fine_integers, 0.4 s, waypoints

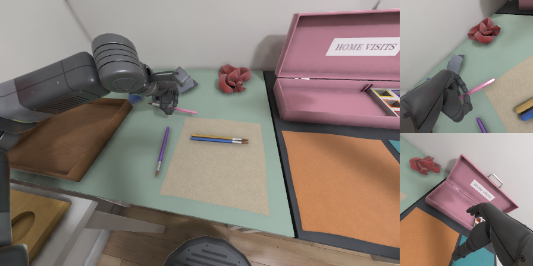R 503 -331 973, 0 0 -100, 100 0 0, 96, tips 15 -12 123, 21 106 124, 4 106 125, -13 107 122, -28 104 102. L 568 188 820, 1 0 -100, -100 2 -1, 0, tips 18 -37 106, 19 -56 108, 6 -44 68, -10 -41 60, -21 -40 55. Base. Head 12 32. Camera 261 17 1116, 59 17 -79, 19 -98 -7
50334,-33145,97276,-22198,-22190,21,9600,1494,-1204,12306,2111,10565,12424,395,10632,12533,-1255,10668,12163,-2814,10436,10223,56767,18775,82047,-21953,22402,-45,0,1793,-3666,10614,1910,-5568,10780,637,-4375,6765,-995,-4073,6043,-2111,-4004,5498,0,0,0,2021,5501

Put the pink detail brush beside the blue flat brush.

50339,-33157,97298,-22191,-22189,16,9600,1492,-1200,12307,2112,10562,12425,393,10631,12533,-1256,10666,12164,-2815,10434,10224,53136,12337,82449,-22150,22291,61,0,1899,-4714,10064,2069,-4572,10181,638,-4377,6681,-994,-4182,5884,-2116,-4055,5390,-5,-10,3,2019,5500
